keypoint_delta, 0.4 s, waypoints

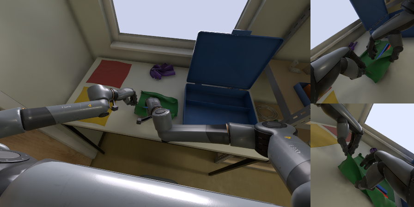R -38 629 380, -21 96 20, -8 -22 97, 50, tips 17 14 124, 27 80 125, 6 80 124, -16 80 121. L -117 611 414, 26 97 0, -63 17 -76, 0, tips 15 -43 123, 24 -50 125, 6 -49 126, -13 -47 121. Base. Head 10 56. Camera 1476, 0 83 56, 100 0 0

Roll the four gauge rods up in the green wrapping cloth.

R492501508501501494500501503t500499500i500500500m500500500r500500500 L500500500t505477488i499515493m500509495r500499500 B500500500
